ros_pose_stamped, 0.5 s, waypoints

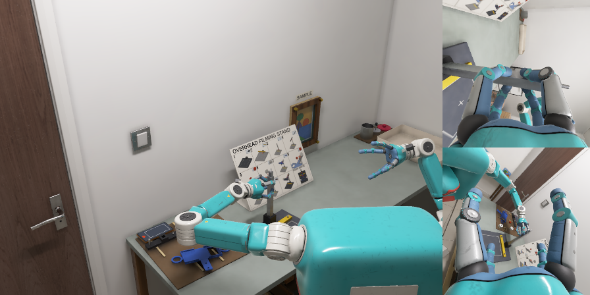R 391 -106 405, -28 96 -7, 96 28 1, 126, tips 0 -73 123, 72 0 123, 0 72 123, -72 0 123. L 550 251 206, 62 -74 -24, 66 33 68, 24, tips 0 18 122, 19 0 122, 0 -20 122, -20 0 123. Base. Camera -1064 450 1253, 88 0 -47, -1 -100 -3
right_pose: {position: {x: 0.3910, y: -0.1058, z: 0.4046}, orientation: {x: -0.435, y: -0.587, z: -0.411, w: 0.545}}
right_gripper: {position: 0.1261}
right_thumb: {thumb_x: 0.0000, thumb_y: -0.0725, thumb_z: 0.1232}
right_index: {index_x: 0.0724, index_y: 0.0000, index_z: 0.1233}
right_middle: {middle_x: 0.0000, middle_y: 0.0724, middle_z: 0.1233}
right_ring: {ring_x: -0.0724, ring_y: 0.0000, ring_z: 0.1233}
left_pose: {position: {x: 0.5503, y: 0.2512, z: 0.2060}, orientation: {x: 0.579, y: 0.535, z: -0.029, w: 0.615}}
left_gripper: {position: 0.0242}
left_thumb: {thumb_x: 0.0000, thumb_y: 0.0177, thumb_z: 0.1220}
left_index: {index_x: 0.0189, index_y: 0.0000, index_z: 0.1223}
left_middle: {middle_x: 0.0000, middle_y: -0.0199, middle_z: 0.1225}
left_ring: {ring_x: -0.0195, ring_y: 0.0000, ring_z: 0.1228}
base: {forward: 0.0000, left: 0.0000, turn_left: 0.000}

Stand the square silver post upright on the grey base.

right_pose: {position: {x: 0.3909, y: -0.1058, z: 0.4046}, orientation: {x: -0.435, y: -0.588, z: -0.411, w: 0.544}}
left_pose: {position: {x: 0.5495, y: 0.2505, z: 0.1912}, orientation: {x: 0.579, y: 0.535, z: -0.029, w: 0.615}}
left_gripper: {position: 0.0093}
left_thumb: {thumb_x: 0.0000, thumb_y: -0.0134, thumb_z: 0.0989}
left_index: {index_x: -0.0231, index_y: 0.0000, index_z: 0.0829}
left_middle: {middle_x: -0.0010, middle_y: 0.0231, middle_z: 0.0835}
left_ring: {ring_x: 0.0241, ring_y: 0.0000, ring_z: 0.0816}
base: {forward: -0.0001, left: 0.0000, turn_left: 0.000}
